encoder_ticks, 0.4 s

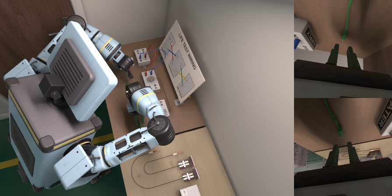R joints 137 20 -118 110 -72 98 13, 394 -179 59, -21 -53 -82, 93 -35 -1, 25. L joints 135 21 -120 99 -99 93 -36, 541 202 60, 21 54 -81, -93 36 0, 23. Torso joints 390. Base. Camera 152 -481 1169, 30 32 -90, 79 -61 4
3602,2276,701,3302,1234,3165,2194,25,3589,2286,686,3176,925,3110,1640,23,390,0,0,2048

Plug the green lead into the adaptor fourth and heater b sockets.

3556,2258,675,3286,1196,3126,2211,25,3543,2276,666,3155,891,3081,1654,23,392,0,0,2048
